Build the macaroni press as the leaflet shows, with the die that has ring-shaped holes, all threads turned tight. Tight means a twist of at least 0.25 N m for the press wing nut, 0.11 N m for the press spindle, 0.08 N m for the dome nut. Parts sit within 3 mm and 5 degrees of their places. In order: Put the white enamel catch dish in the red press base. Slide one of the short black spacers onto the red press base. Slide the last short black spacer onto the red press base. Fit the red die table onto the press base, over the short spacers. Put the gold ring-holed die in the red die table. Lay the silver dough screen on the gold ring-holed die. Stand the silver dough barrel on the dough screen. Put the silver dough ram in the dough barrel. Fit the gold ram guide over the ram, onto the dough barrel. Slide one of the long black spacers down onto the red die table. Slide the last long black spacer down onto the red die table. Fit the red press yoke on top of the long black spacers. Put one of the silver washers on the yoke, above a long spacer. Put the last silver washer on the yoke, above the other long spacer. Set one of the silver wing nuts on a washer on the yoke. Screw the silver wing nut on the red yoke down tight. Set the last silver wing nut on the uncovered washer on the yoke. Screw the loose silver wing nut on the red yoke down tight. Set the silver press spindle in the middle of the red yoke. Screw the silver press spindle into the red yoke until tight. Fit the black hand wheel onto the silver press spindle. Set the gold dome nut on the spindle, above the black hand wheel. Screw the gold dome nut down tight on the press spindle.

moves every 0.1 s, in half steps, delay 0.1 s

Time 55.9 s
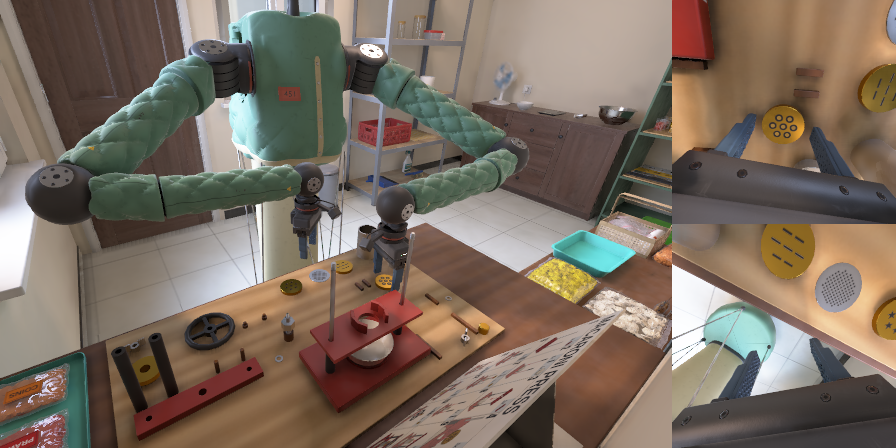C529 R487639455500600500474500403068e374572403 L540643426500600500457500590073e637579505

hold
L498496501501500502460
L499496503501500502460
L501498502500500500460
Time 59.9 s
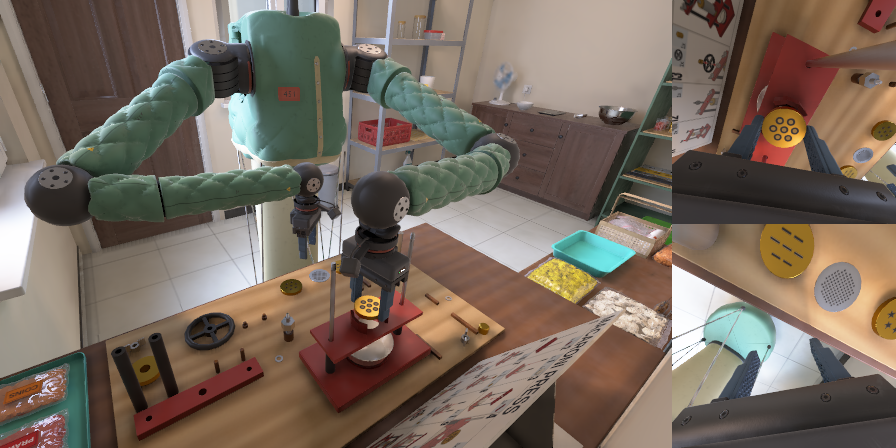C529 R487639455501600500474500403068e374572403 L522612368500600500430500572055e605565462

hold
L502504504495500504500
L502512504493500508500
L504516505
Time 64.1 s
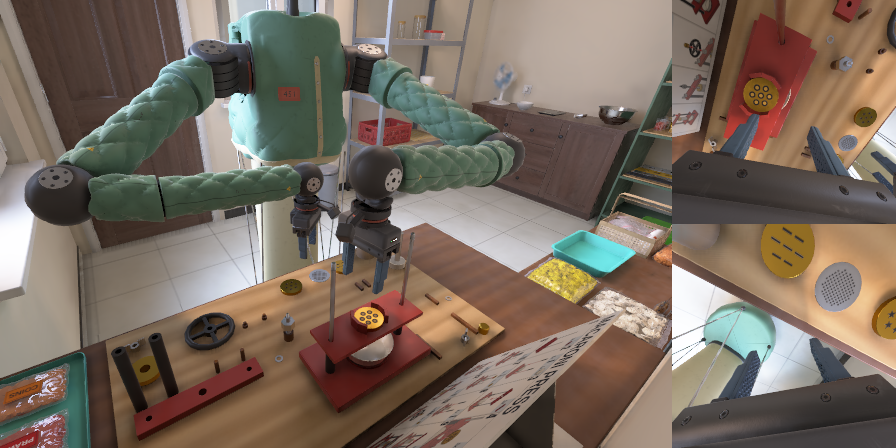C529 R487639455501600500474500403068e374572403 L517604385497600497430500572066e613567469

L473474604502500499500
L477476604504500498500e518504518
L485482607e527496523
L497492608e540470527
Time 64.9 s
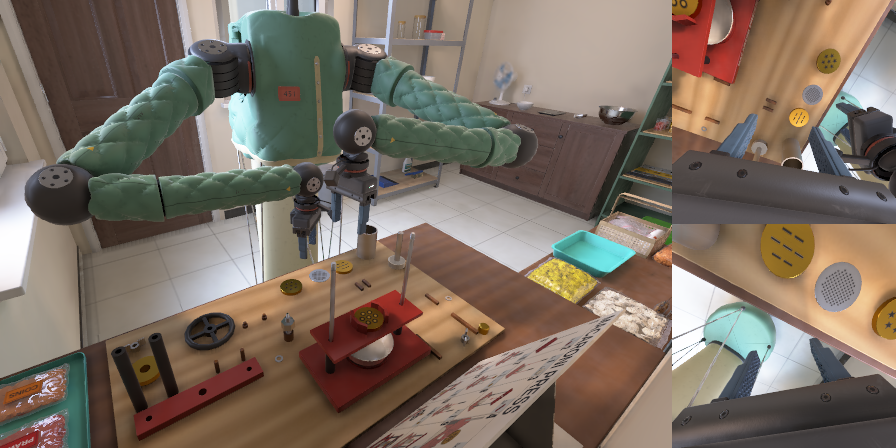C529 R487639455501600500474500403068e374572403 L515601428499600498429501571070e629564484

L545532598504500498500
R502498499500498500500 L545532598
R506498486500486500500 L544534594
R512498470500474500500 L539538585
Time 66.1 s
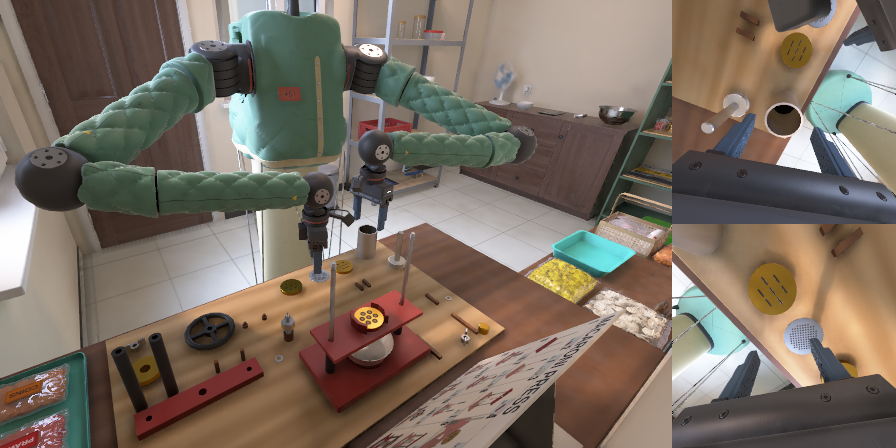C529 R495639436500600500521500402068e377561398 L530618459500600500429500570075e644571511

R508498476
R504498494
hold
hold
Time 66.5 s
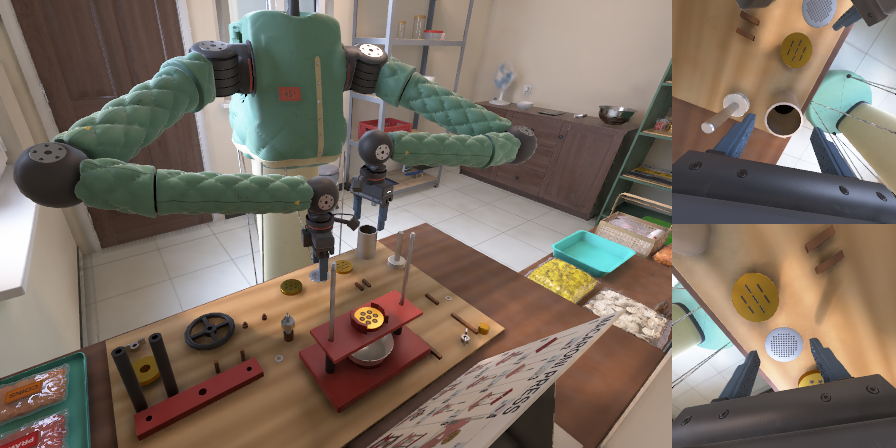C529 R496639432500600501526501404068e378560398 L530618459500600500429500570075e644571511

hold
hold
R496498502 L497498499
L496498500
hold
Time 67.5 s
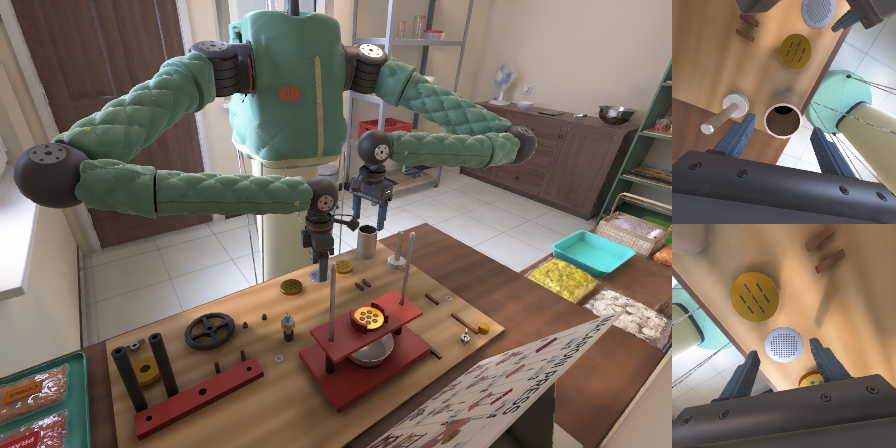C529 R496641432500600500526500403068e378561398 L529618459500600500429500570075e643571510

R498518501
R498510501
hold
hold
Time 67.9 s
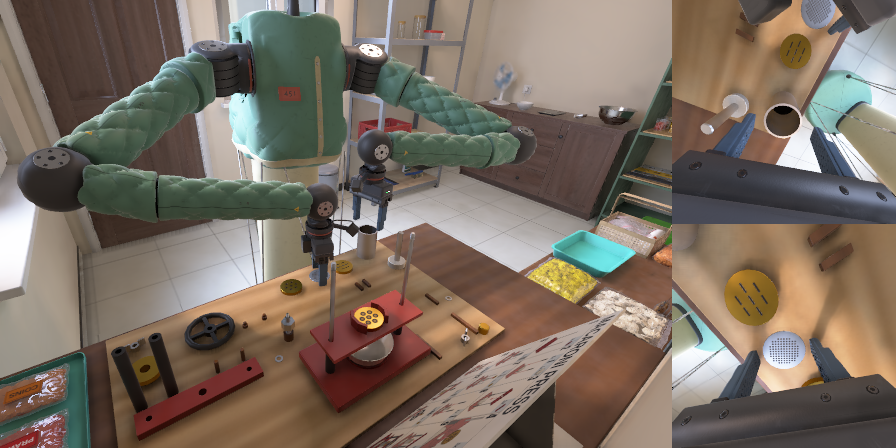C529 R496643432500600500526500403068e378563399 L529618459500600500429500570075e643571510

R499502503500498500497
Re505496497
R499502503500500500500
R500502500500500500497
hold
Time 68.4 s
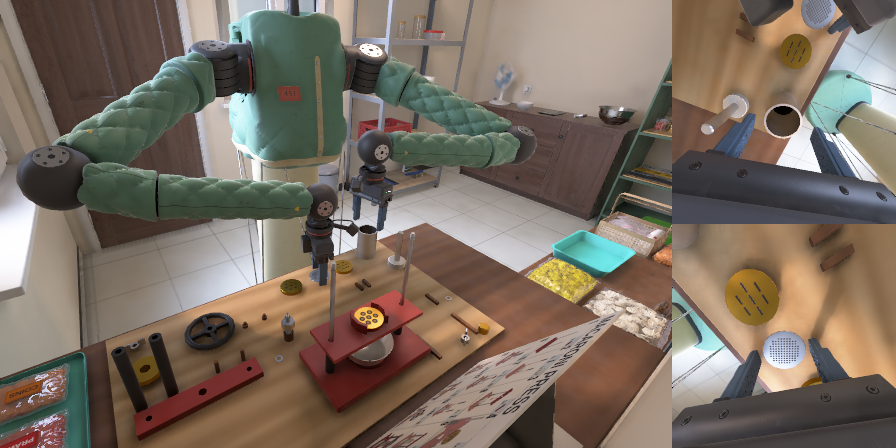C529 R496643432500600500527500404062e378562399 L529618459500600500429500570075e643571510

R498502501500500500497
R499502503
R499502503500500500497
hold
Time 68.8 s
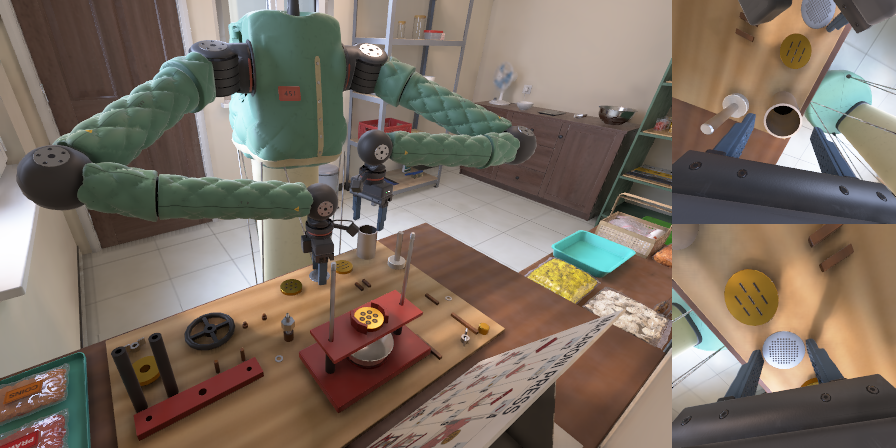C529 R496643432500600500527500404055e378562399 L529618459500600500429500570075e643571510

R499502503500500500497
hold
hold
R499502503500500500496
R499502503500500500509
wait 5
R498480501500500500507
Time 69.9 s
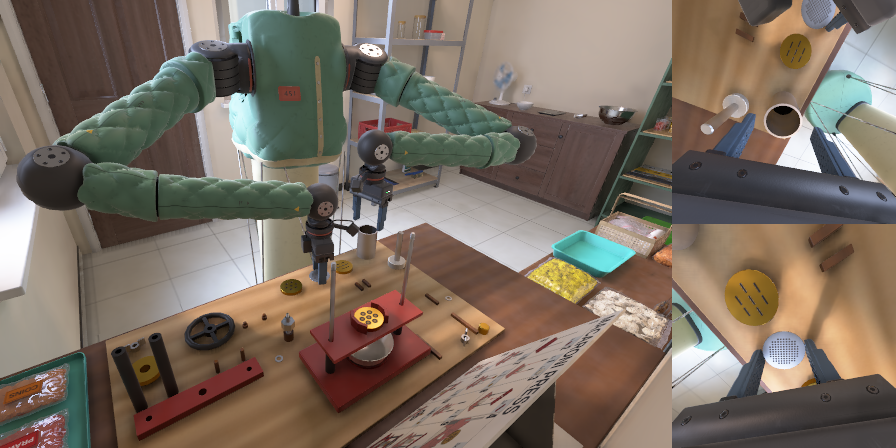C529 R496643432500600500527500404055e378562398 L529618459500600500429500570075e643571510

R501456497
R510436475
R520430450500498500500
R527430431
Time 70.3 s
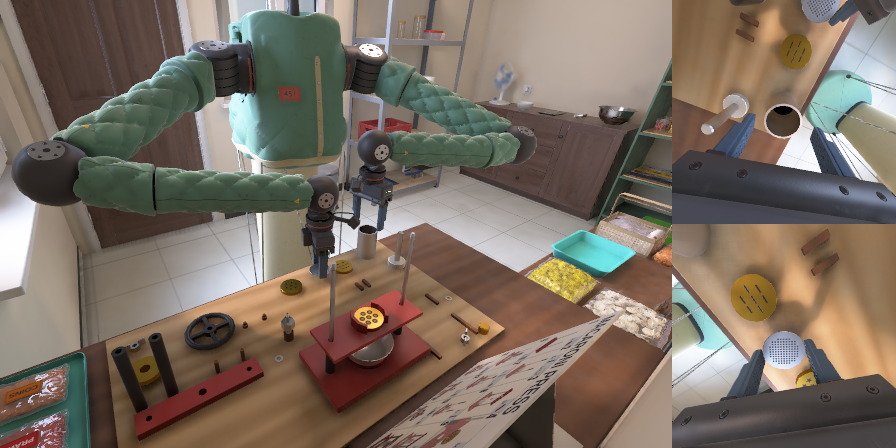C529 R498634428500600500527500404054e378556397 L529618459500600500429500570075e643571510

R529432423500498500500e515456486
R531434423500498500500e522454485
R533434422
R533434422497498499500
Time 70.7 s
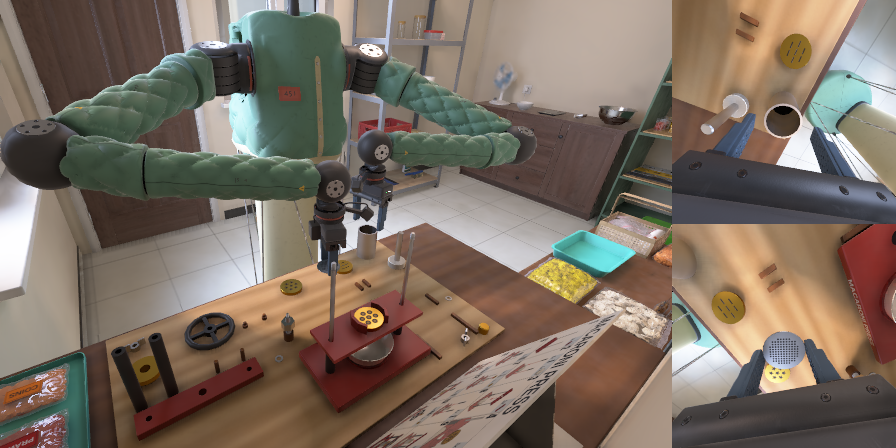C529 R504620412500600500528500404054e381546394 L529618459500600500429500570075e643571510

R531440423497496499500
R533446417
R534456410500498500500
R536470409500498500500e546484489
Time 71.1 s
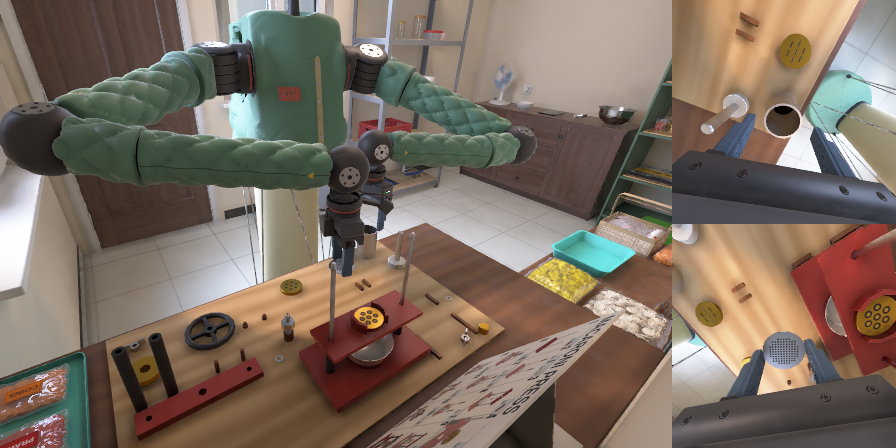C529 R511609394500600500530500405054e386541392 L529618459500600500429500570075e643571510

R537482406e550488489
R537494406497498499500e551498491
R533506413e552508493
R522522440497498499500
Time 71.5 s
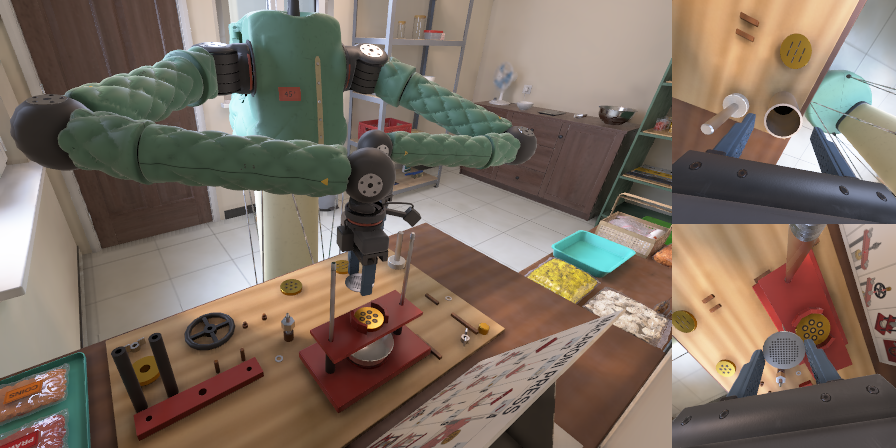C529 R519606374500600500532500405054e395539390 L529618459500600500429500570075e643571510

R510536471
R502528490
R500508500500500500500
hold
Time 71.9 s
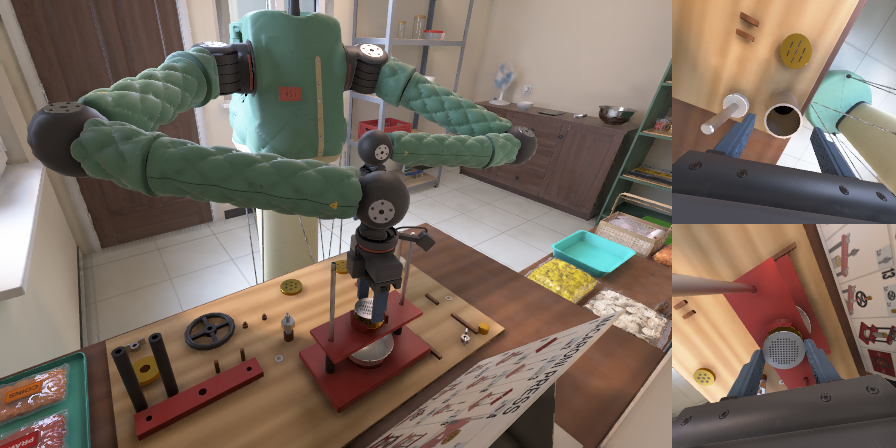C529 R522612367500600500532500405054e398541390 L529618459500600500429500571075e643571510

hold
R499506503
R501514502
R499516503
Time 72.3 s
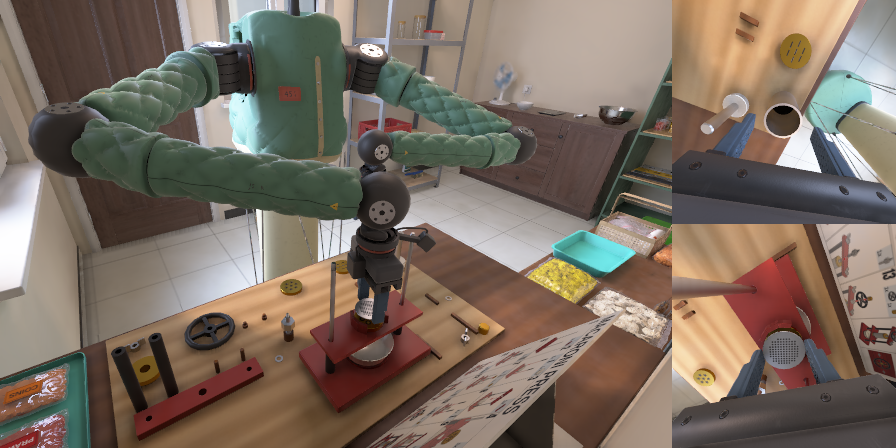C529 R522613368500600500532500405054e398542390 L529618459500600500429500570075e643571510

R498510501
R498504501
R499500503
hold
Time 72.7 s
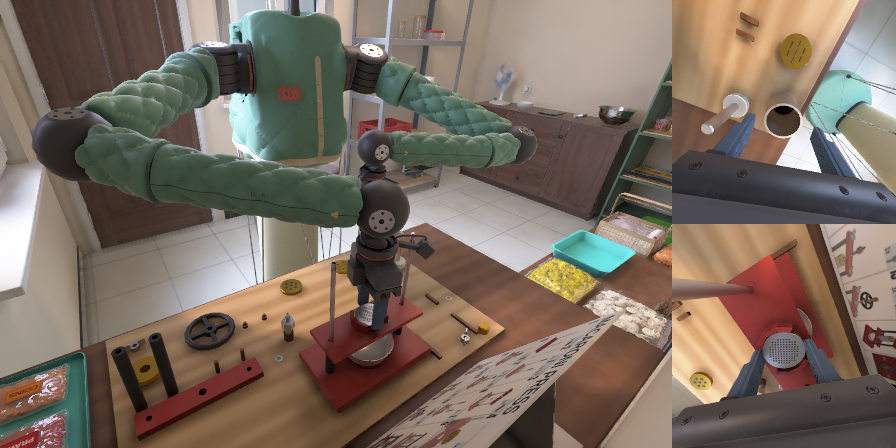C529 R522616368500600500532500405054e398543390 L529618459500600500429500570075e643571510

hold
R498504501
R498512501
hold
R499502503
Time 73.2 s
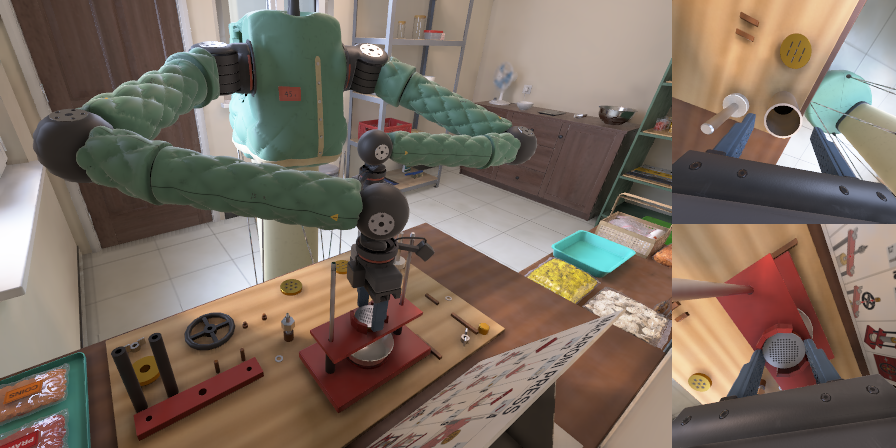C529 R522617368500600500532500405054e398544390 L529618459500600500429500570075e643571510

hold
hold
R498502501500500500512 L499522503
L501544502
L501550502
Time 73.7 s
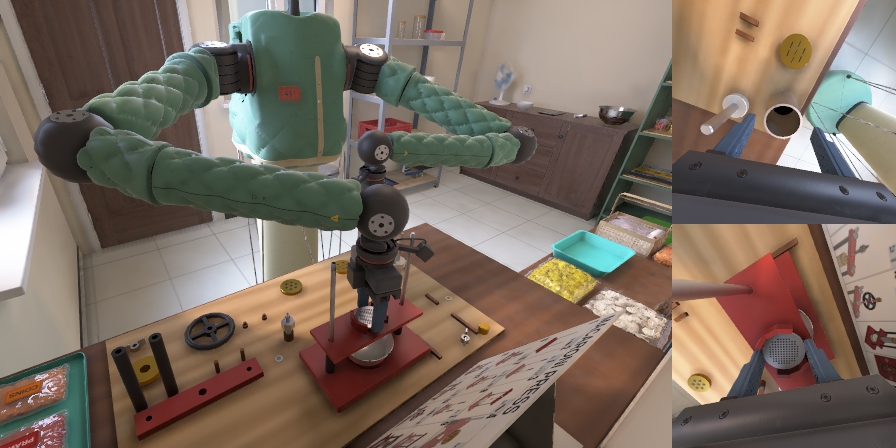C529 R522617368500600500533500405066e399544390 L529621459500600500429500570075e643574512

L500540500
L499522503
L497506504
hold
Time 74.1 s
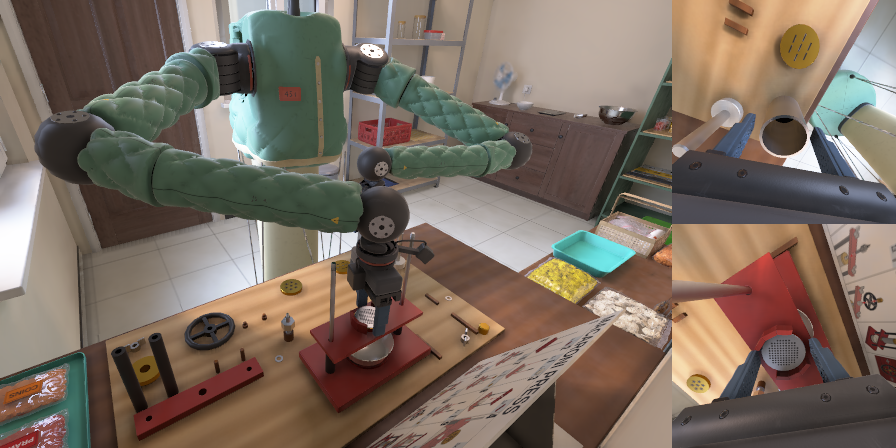C529 R522618368500600500532500405066e398544390 L530628459500600500429500570075e643576513

hold
L498496501500498500460
L498498501500498500460
L498498501500500500460
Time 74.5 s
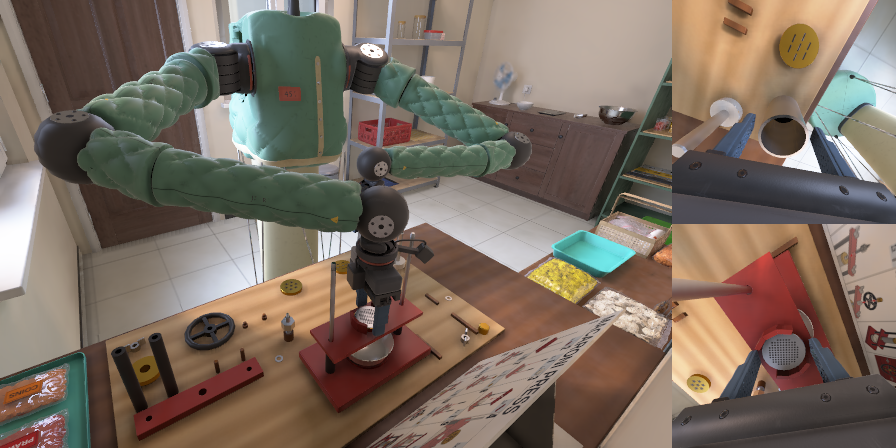C529 R522618368500600500532500405066e398544390 L530628459499600500429500570075e643576513

L498498501500500500460
L498496501499500498490
L498496501499500498490
L498496501500500500490
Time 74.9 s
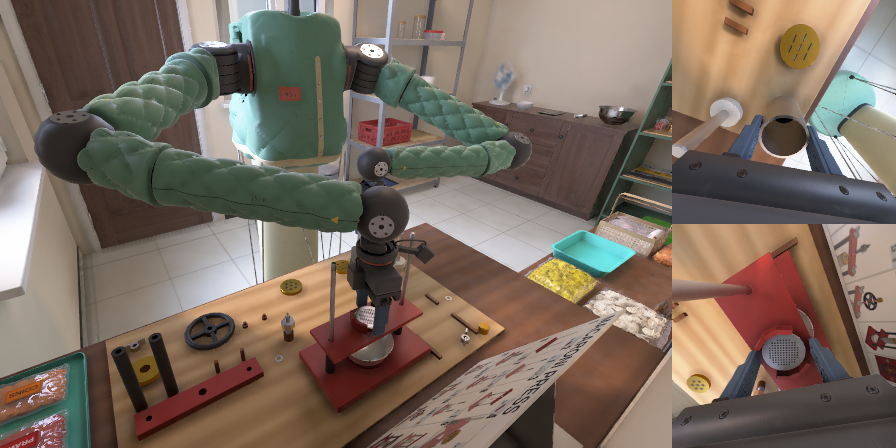C529 R522618368500600500532500405066e398544390 L530628459500600500429500570055e642576513

hold
hold
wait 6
L497494504
hold
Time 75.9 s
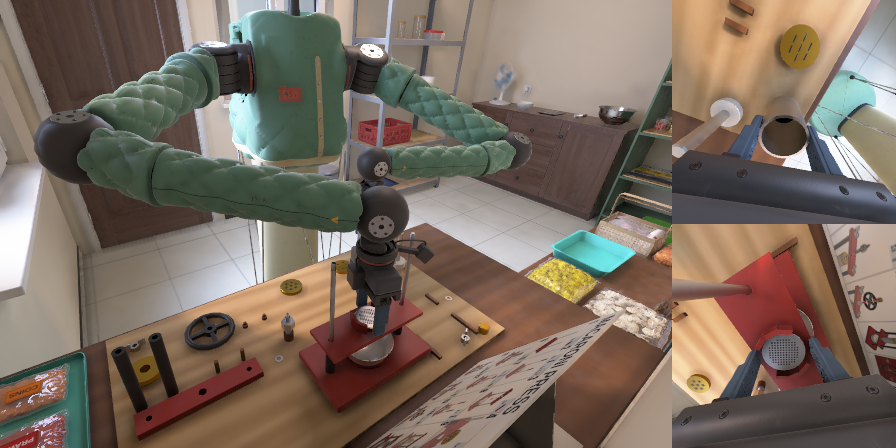C529 R522618368500600500532500405066e398544390 L530628459500600500429500570055e643576513

L498496501
hold
R499492503 L498492501
R499472503 L498474501
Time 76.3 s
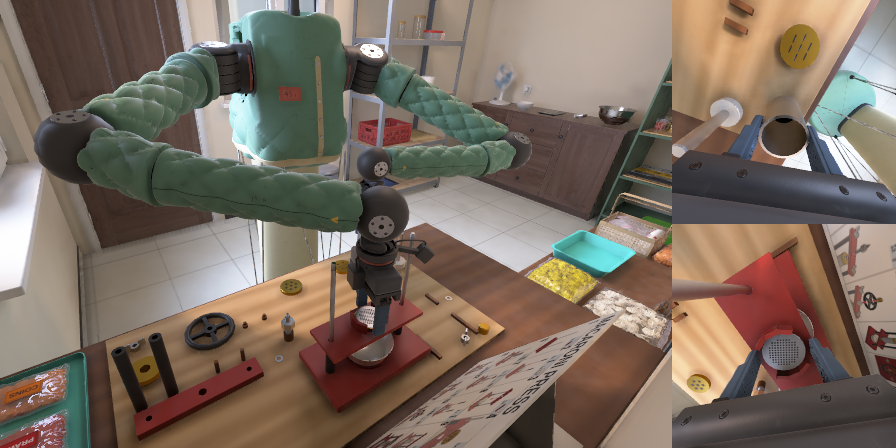C529 R522618368500600500532500405066e398544390 L530628459500600500429500570055e643576513

R499448503e507478496 L498452496e502474481
R496422502500504500500e505466496 L495440471
R496404502500508500500e505462496 L492436442
R498394501500512500500e509460496 L490438420
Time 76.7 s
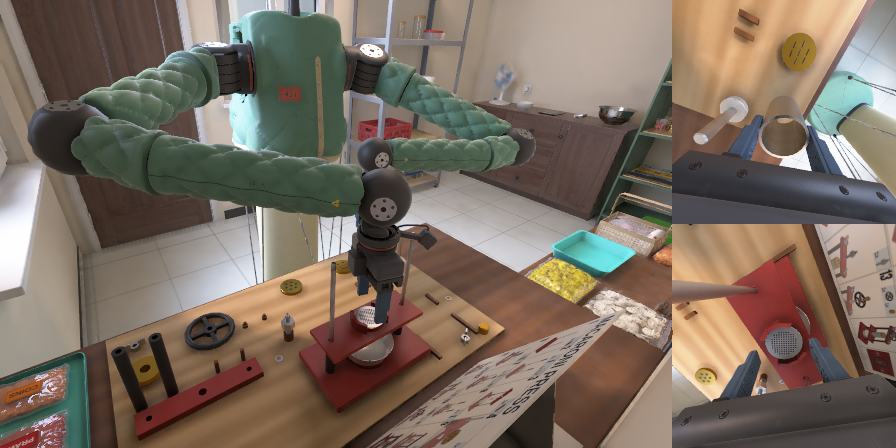C529 R522606368500600500531500405066e397537390 L529619455500600500429500570055e642570507

R498386501500516500500e509452496 L490442411
R495388503500520500500 L490446411
R487390502500520500503 L491446413499502498500
R463398498500522500500 L491444413
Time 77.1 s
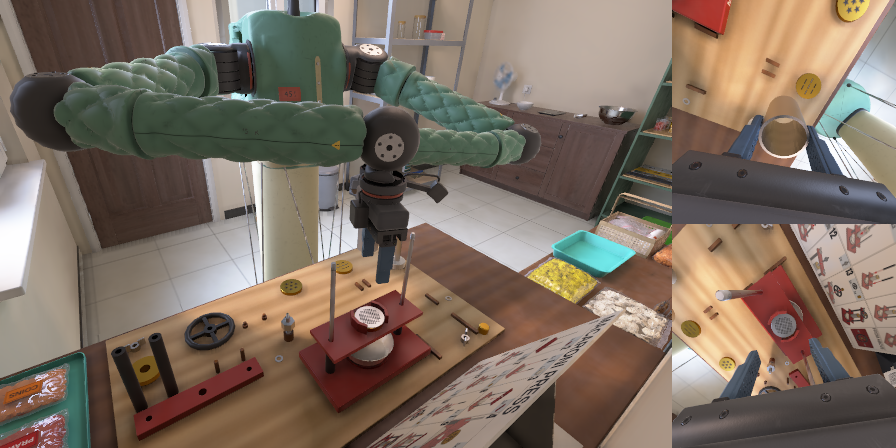C529 R521583368500600499518499402066e396526389 L528608436500600500429500570055e636565494

R437414495500522500500e457466508 L488446412
R412442492502522499500e431480514 L489446410498500501500
R395468489502522499500e422494518 L488448408
R389490487500520500500e417504522 L490456407
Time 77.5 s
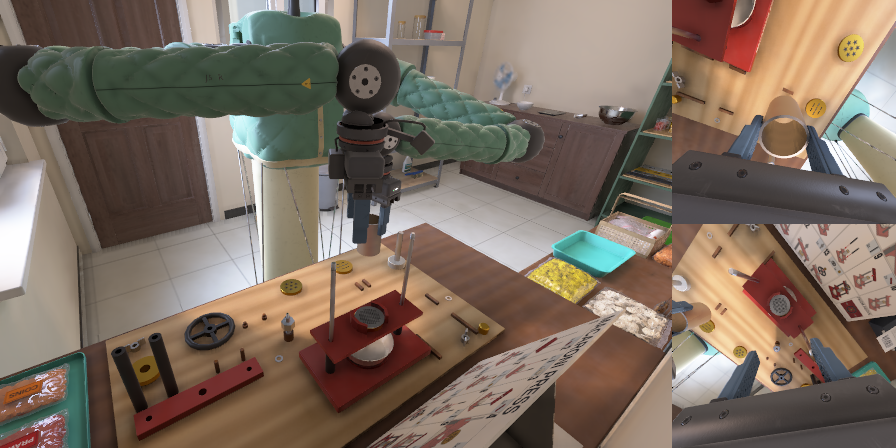C529 R507568366500600500502500400069e380520393 L526597417500600500429500571055e630558482

R389496487500518500500e413510527 L489464405
R390496489501518502500e418510529 L492470402
R388496490501518502503e420504532 L494476401498502501500
R393500490500518500500e424508535 L494490405
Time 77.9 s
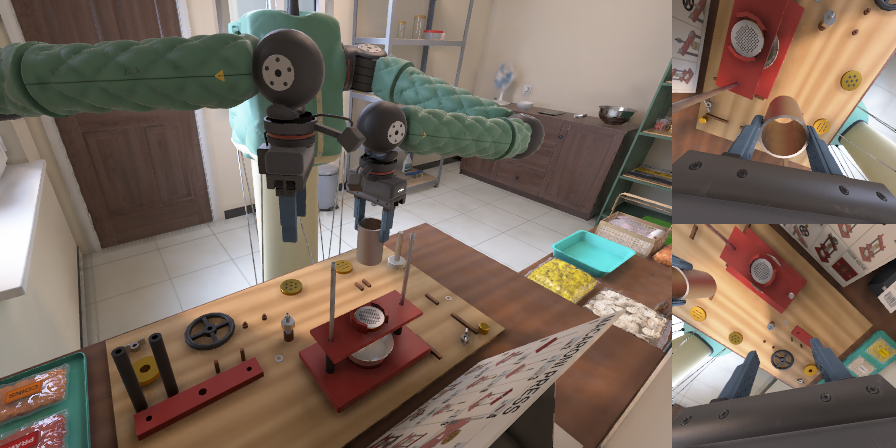C529 R483567363500600500489500401069e359521400 L523591395500600500429500571055e621554471

R395494489500518500500 L495490402
R390494489500518500500 L494498401e438488446
R393496490501518502500 L492506410e441490453
R388496490501518502500 L496522437e456504468
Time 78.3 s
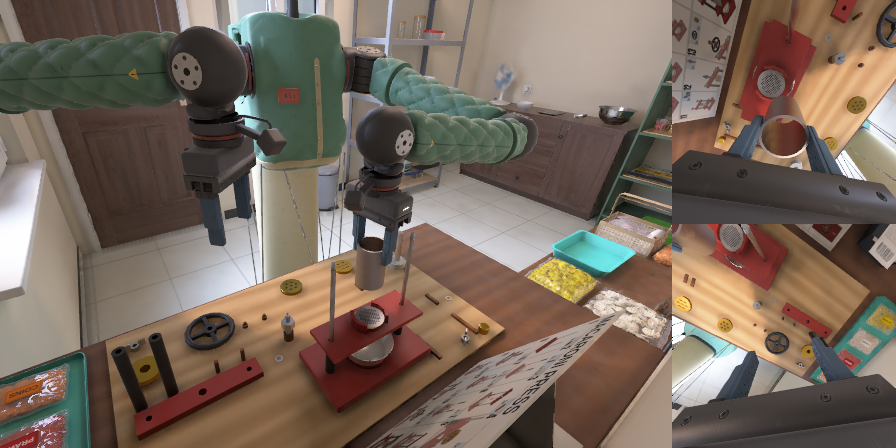C529 R460567360501600500476500403072e341521411 L522591374499600500430499571055e610552461

R391498491500518500500 L500534469
R393498490498518501500 L503526492
R395500491499518503503
R400516491501518502500
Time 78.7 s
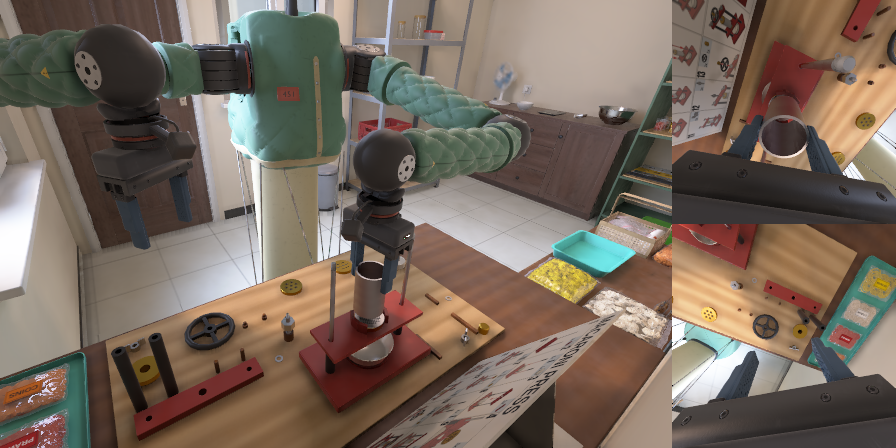C529 R437567357500600500463500407072e325522422 L521597367499600500430500571055e608554460

R412538492500518500500
R435562494500514500500
R461578497500510500500e486522513
R482588500500508500500e502522499
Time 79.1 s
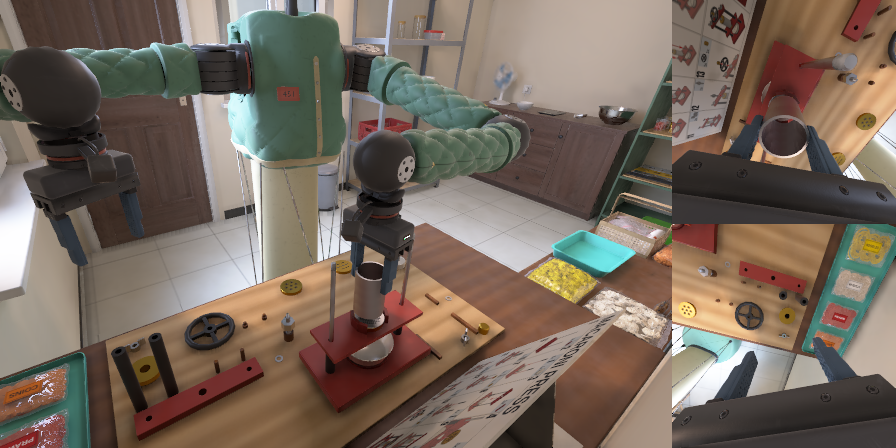C529 R420577355500600500453500412075e317526431 L521597368499600500430500571055e608554460

R495590503500506500500e509520491
R501588502498504501500
R502588504498504501500
R502586504500504500500
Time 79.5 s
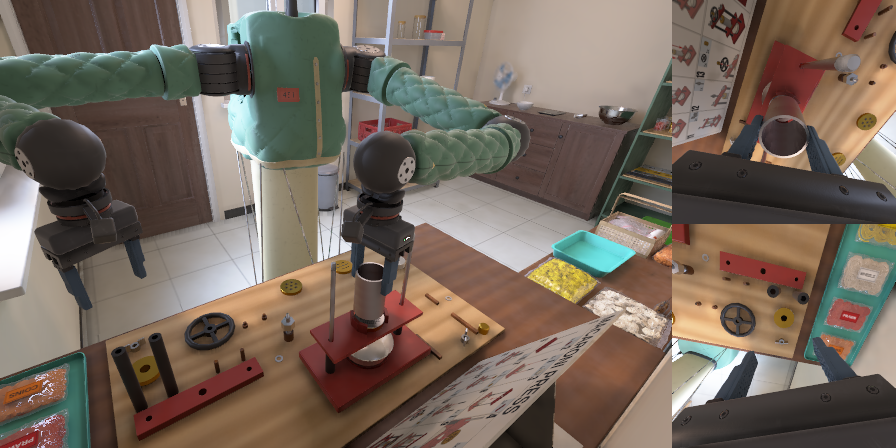C529 R418597355500600500449500414075e317531431 L521597367499600500430500571055e608554460

R501588502500506500500
R499590503
R500590504498504501500
R502586504498504501500e523524480
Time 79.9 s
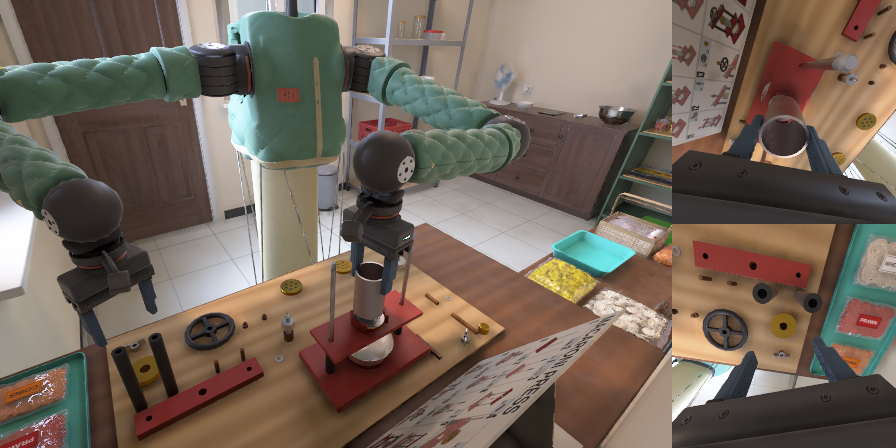C529 R418617355500600500446500416075e319537429 L521597367499600500430500571055e608554460

R502582504499504498500
R502562504499504498500
R499544503
R501520502
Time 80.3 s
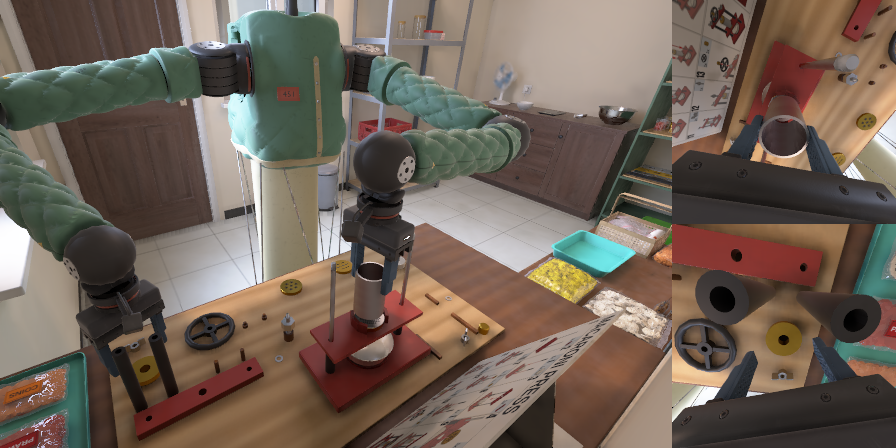C529 R418633355500600500444500417075e321540428 L521597367499600500430500571055e608554460

hold
R502496504
hold
hold
hold
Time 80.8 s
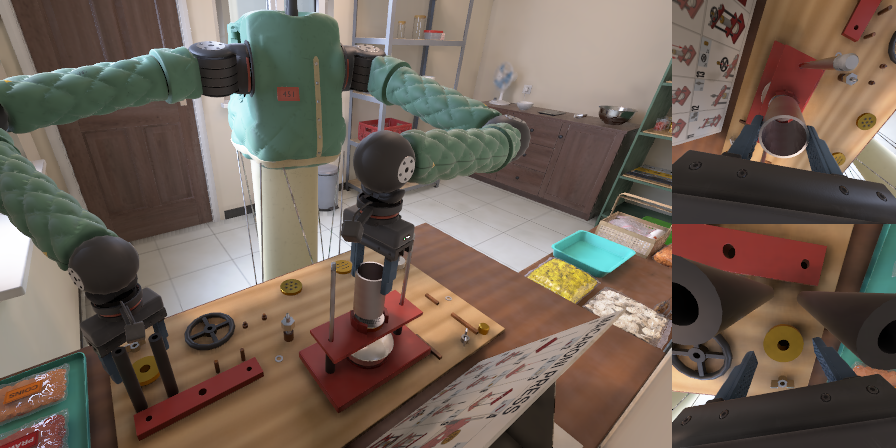C529 R418635355500600500443500418075e321541428 L521597367499600500430500571055e608554460

R504496503 L502496504
R504494503 L504496505
hold
hold
hold
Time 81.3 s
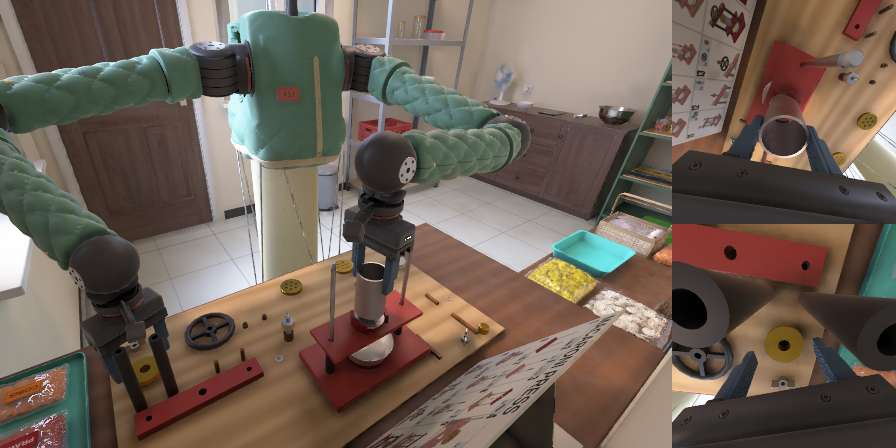C529 R419635355500600500443500417075e321541428 L522597368499600500430500571055e608554460

L502502504
L503510505
L503514505
L502510504
hold
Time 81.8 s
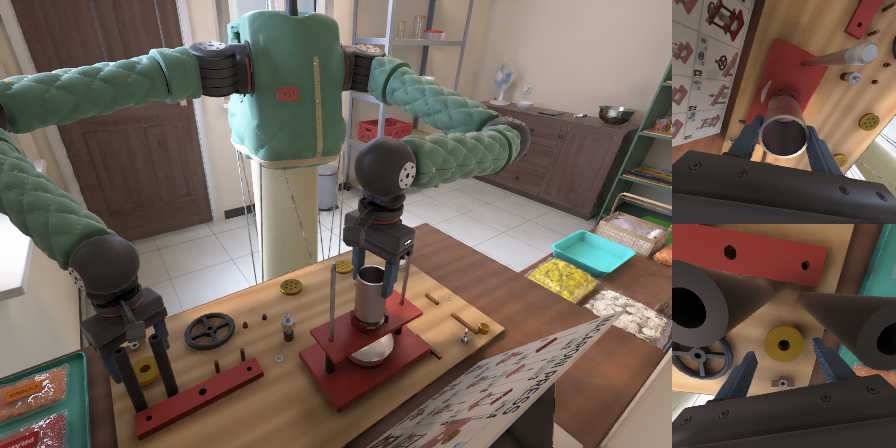C529 R419635355500600500443500418075e321541428 L522600368499600500430500571055e608556461

hold
hold
L502496504
hold
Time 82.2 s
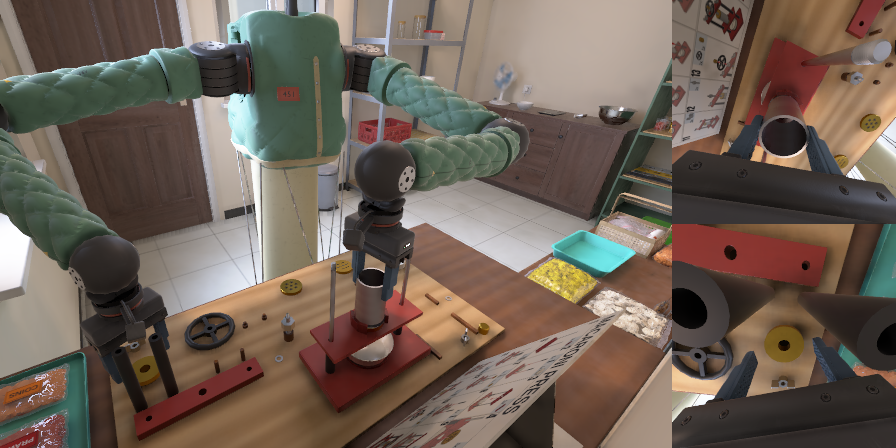C529 R419635355500600500443500417075e321541428 L522600368499600500430500571055e608556461

hold
hold
L502502504
L502506504
L502504504
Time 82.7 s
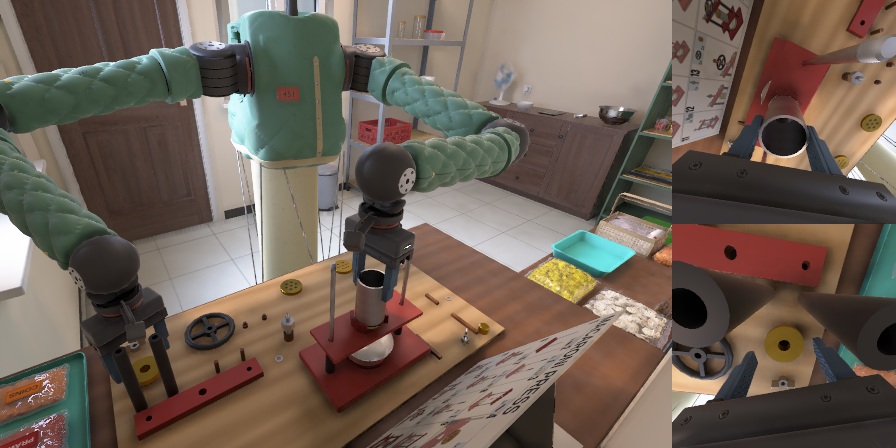C529 R419635355500600500443500417075e321541428 L522602368499600499430500571055e608557461

hold
hold
L500500504500500500511
hold
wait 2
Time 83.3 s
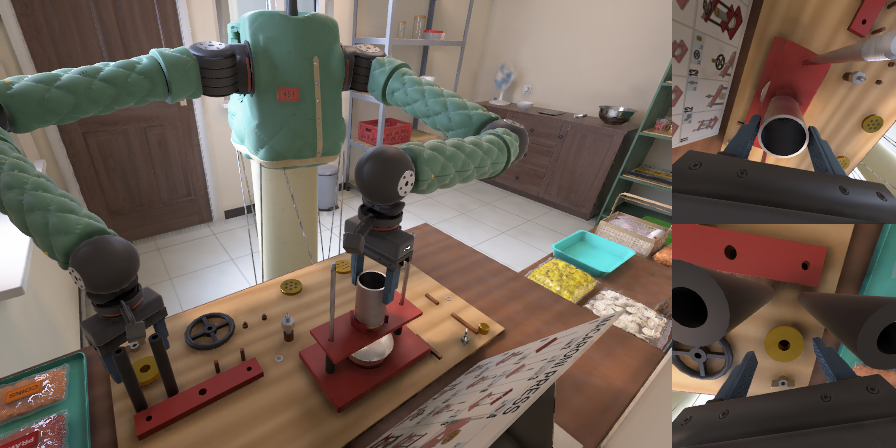C529 R419635355500600500443500417075e321541428 L522602368500600499430500571066e608557461

L501496502
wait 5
L501496502
hold
hold
hold
L502472504
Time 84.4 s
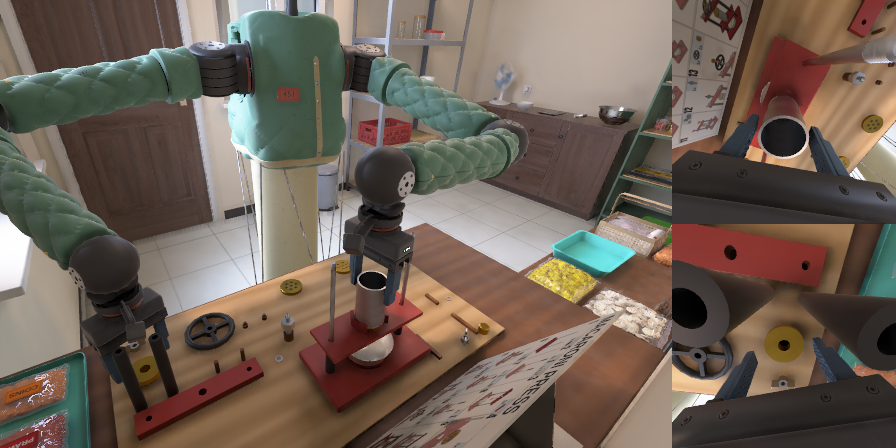C529 R419635355500600500443500417075e321541428 L522602368499600500430500571066e608557461

L502444504
L502418504e492462484
L500410504500500500493e492456484
L501398506e492452484
